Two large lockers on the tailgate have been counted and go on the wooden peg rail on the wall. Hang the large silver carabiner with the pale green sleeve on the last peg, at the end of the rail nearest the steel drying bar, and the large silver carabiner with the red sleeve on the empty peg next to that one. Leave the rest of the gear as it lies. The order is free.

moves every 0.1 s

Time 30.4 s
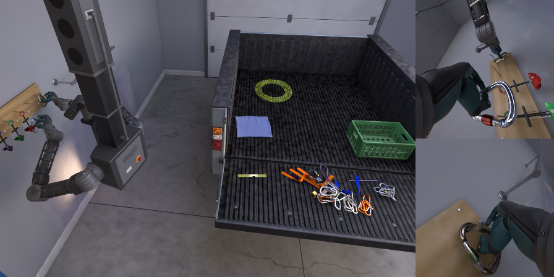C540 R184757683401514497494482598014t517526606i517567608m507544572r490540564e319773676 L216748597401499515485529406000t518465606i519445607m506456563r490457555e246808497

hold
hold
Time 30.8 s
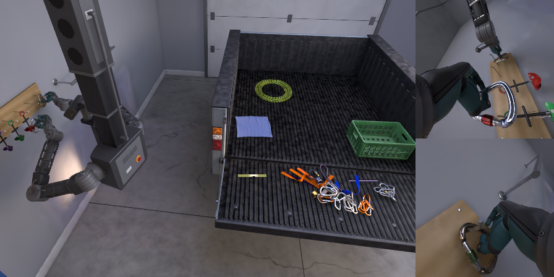C540 R185757682401514497494482598013t517527606i517567608m507543574r490540566e319773677 L216748597401499515485529406000t518465606i519445607m506456563r490457555e246808497

R519500498 L499500506
R527500498e522498516 L498500516500501500500
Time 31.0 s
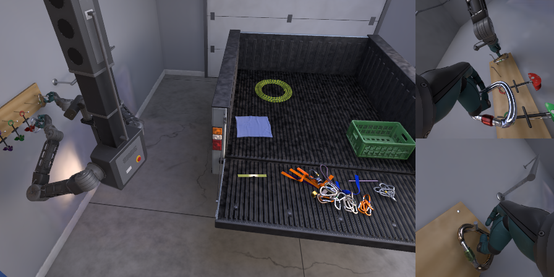C540 R189757682401514497494482598013t517527606i517567608m507543574r490540566e322774679 L215748598401499515485529405000t518465606i519445607m506456563r490457555e246808497

R532501501 L496499530500502499500
R535502507 L493499543499503499500
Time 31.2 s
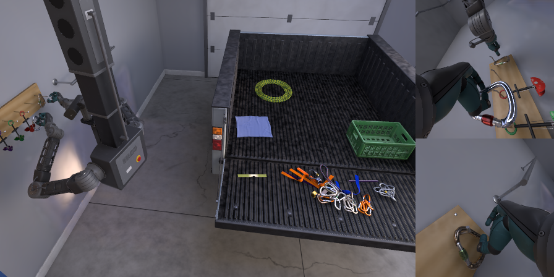C540 R196757682401514497494482598013t517527606i517567608m507543574r490540566e328773683 L214748605401500517484529406000t518465606i519445607m506456563r490457555e246808502

R536505516 L492499552499504499500
R536507526 L492498554499504499500
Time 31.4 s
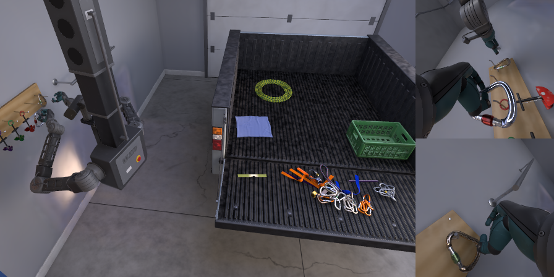C540 R203758686401514497494482598013t517527606i517567608m507543574r490540566e335775687 L212748616402501519482529406000t518465606i519445607m506456563r490457555e246806510

R536509532e542504518 L492498554499505499500
R535510535 L492499554499505499500
